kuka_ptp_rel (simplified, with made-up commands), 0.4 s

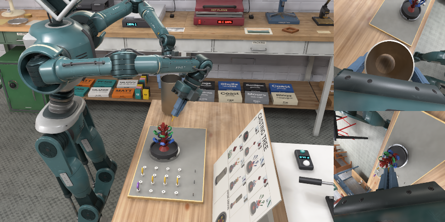R joints 101 10 -117 53 118 -107 -95, 507 -155 185, -44 -25 -86, 61 61 -50, 3. L joints 113 52 -131 111 -61 35 -37, 455 147 148, 14 -54 -83, -96 -26 0, 99. Torso joints 482. Base. Camera 631 -1253 866, -12 85 -52, 99 13 -2

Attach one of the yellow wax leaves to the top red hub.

R: PTP_REL {A1 -1.47, A2 -2.58, A3 -0.52, A4 0.46, A5 -1.60, A6 -2.99, A7 -4.00}
R: GRIP(0.4)
L: GRIP(86.0)
